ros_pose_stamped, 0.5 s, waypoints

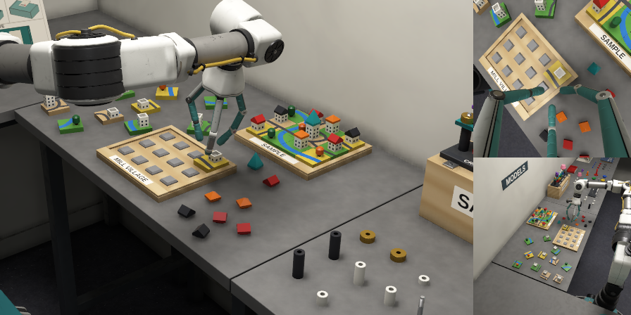R 455 -421 95, 0 27 -96, 31 -91 -26, 35, tips 0 -24 199, 20 12 199, -21 12 200. Base. Camera -401 -1537 833, 56 67 -48, 77 -63 1
pose: {position: {x: 0.4547, y: -0.4207, z: 0.0950}, orientation: {x: -0.978, y: -0.156, z: -0.021, w: 0.137}}
gripper: {position: 0.0346}
thumb: {thumb_x: 0.0000, thumb_y: -0.0238, thumb_z: 0.1991}
index: {index_x: 0.0205, index_y: 0.0117, index_z: 0.1991}
middle: {middle_x: -0.0207, middle_y: 0.0118, middle_z: 0.1995}
base: {forward: 0.0000, left: 0.0000, turn_left: 0.000}

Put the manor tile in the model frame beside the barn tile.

pose: {position: {x: 0.5093, y: -0.3296, z: 0.1255}, orientation: {x: -0.955, y: -0.280, z: -0.011, w: 0.095}}
gripper: {position: 0.0348}
index: {index_x: 0.0201, index_y: 0.0114, index_z: 0.1990}
middle: {middle_x: -0.0204, middle_y: 0.0121, middle_z: 0.1995}
base: {forward: 0.0000, left: 0.0001, turn_left: 0.000}
